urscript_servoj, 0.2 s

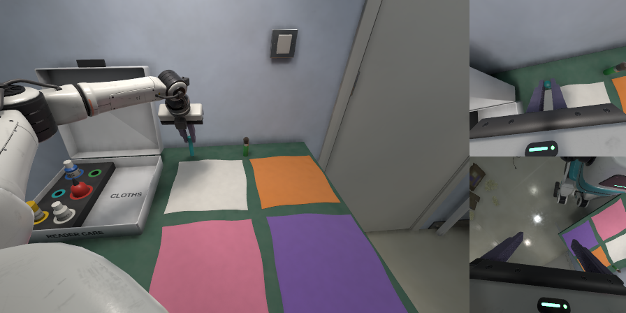R joints -10 146 44 80 146 -114 31, 345 -274 472, 0 0 -100, 0 100 0, 128. L joints 99 71 -104 78 -107 68 50, 558 591 100, 35 29 -89, 64 -77 0, 17. Torso joints 312. Base. Head 38 36. Camera 139 54 497, 64 50 -59, 61 -79 0
servoj([-0.1726, 2.5494, 0.7739, 1.3922, 2.5461, -1.9844, 0.5427]) # right
rq_move(0) # right
servoj([1.7307, 1.2428, -1.8084, 1.3587, -1.8641, 1.1798, 0.8811]) # left
rq_move(222) # left
set_torso([0.312])
set_base([0.000, 0.000, 0.0000])
set_head([0.6623, 0.6281])

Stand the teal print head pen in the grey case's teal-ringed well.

servoj([1.7807, 1.2878, -1.7819, 1.4358, -1.8773, 1.2622, 0.8970]) # left
rq_move(227) # left
set_base([0.000, 0.000, 0.0001])
set_head([0.6594, 0.6272])
